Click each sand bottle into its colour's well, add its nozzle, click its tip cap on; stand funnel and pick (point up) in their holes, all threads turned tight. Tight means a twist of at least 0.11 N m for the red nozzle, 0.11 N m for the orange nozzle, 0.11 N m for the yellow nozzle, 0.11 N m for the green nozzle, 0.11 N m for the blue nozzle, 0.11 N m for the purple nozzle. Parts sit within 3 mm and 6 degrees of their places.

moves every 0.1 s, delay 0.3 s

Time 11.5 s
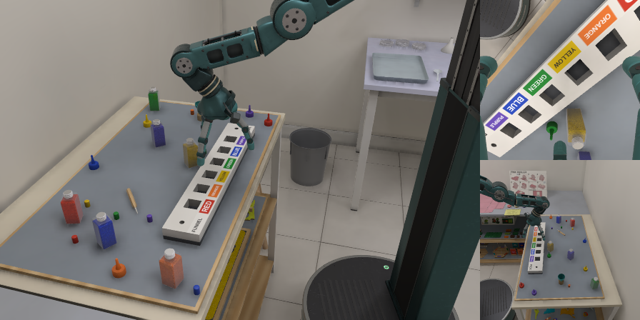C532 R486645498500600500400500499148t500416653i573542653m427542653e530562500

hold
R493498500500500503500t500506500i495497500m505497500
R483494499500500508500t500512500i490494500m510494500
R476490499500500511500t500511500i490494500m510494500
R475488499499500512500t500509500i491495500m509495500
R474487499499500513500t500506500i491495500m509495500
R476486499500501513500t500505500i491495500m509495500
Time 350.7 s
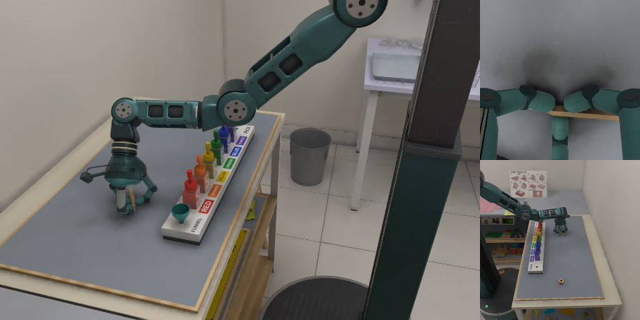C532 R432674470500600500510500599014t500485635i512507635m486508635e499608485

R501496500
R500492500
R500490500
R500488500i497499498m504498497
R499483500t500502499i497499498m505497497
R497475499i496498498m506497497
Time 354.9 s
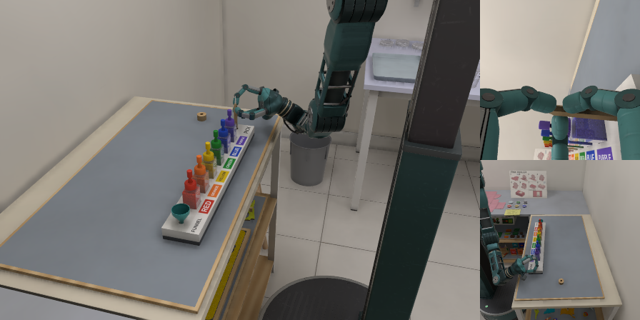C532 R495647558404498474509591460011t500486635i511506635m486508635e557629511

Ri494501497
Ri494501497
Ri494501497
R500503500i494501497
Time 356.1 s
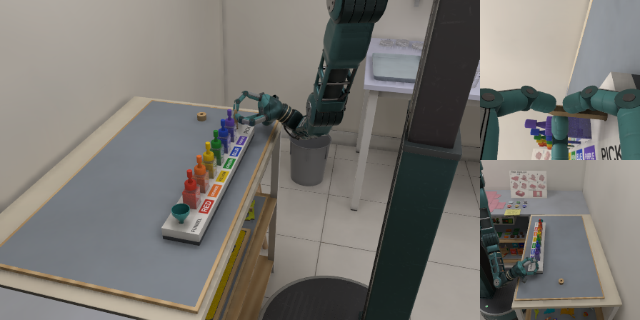C532 R495653558404499474510591460012t500486635i511506635m486508635e557627516

Rt500501499i497501499m505497497
R499499500t500499500i499500500m501500500
Ri501501500m499500500
R500499500t500498500i502501500m498501500
R505495501t500498500i503501500m498501500
R514487504t500497500i503502500m497502500
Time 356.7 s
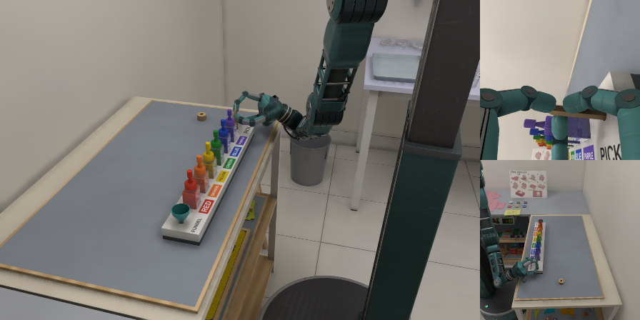C532 R495652558404499474510591460012t500485635i511506635m486508635e557627516

R521482506t500494501i506503501m496502501
R524479506
R524479506i504502501
R523479506
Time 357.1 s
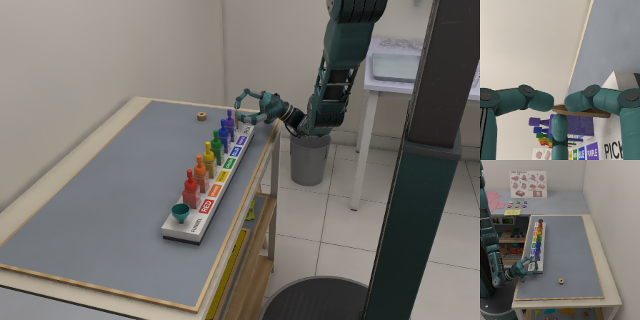C532 R498649559404499474510591460019t500483635i514508635m483510635e559629513

R523479506
R523479506
R518484505
R509492502
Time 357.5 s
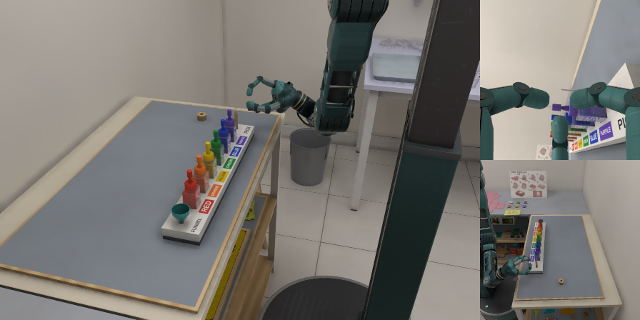C532 R508640562404499474510591460027t500478636i518511636m481511636e562630510

hold
hold
hold
hold
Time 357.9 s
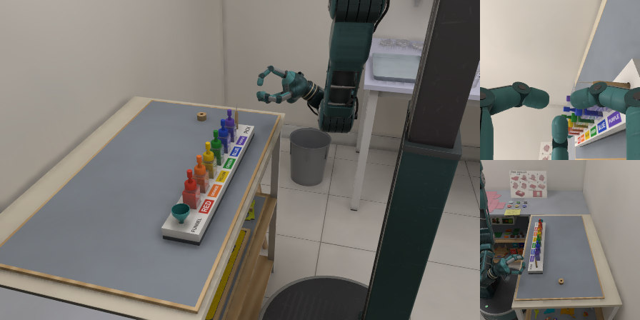C532 R514635563404499474510591460027t500478636i519511636m481511636e564630510

hold
hold
hold
hold
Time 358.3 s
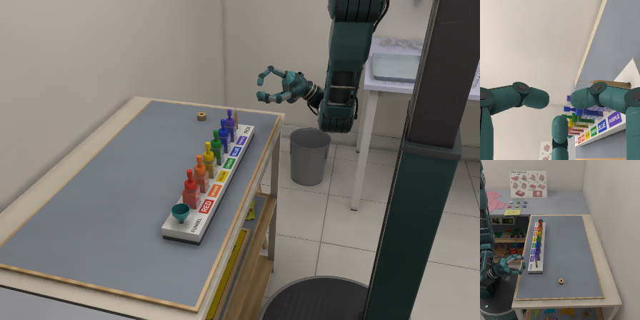C532 R514635563404499474510591460027t500478636i519511636m481511636e564630510

hold
hold
hold
hold
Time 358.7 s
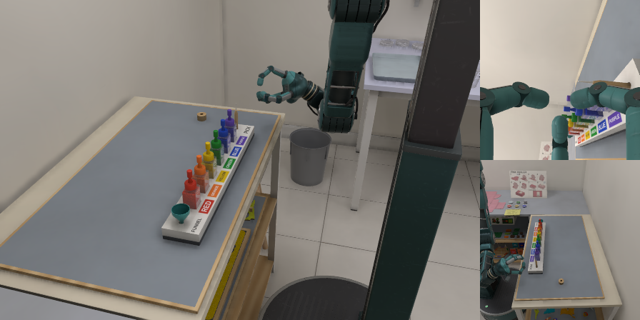C532 R514635563404499474510591460027t500478636i519511636m481511636e564630510

hold
hold
hold
hold
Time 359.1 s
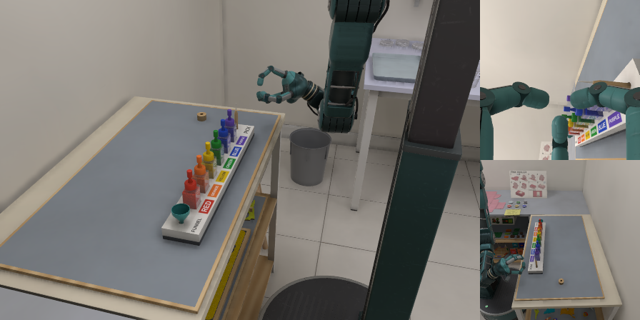C532 R514635563404499474510591460027t500478636i519511636m481511636e564630510

hold
hold
hold
hold
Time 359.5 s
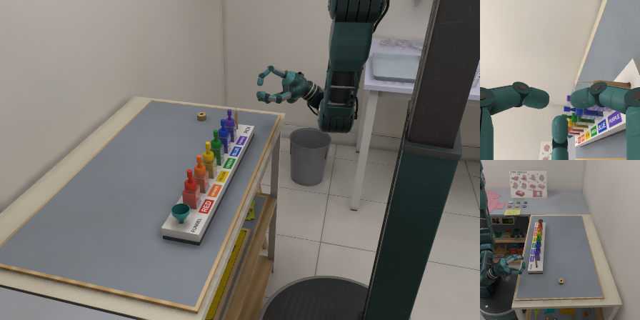C532 R514635563404499474510591460027t500478636i519511636m481511636e564630510

done
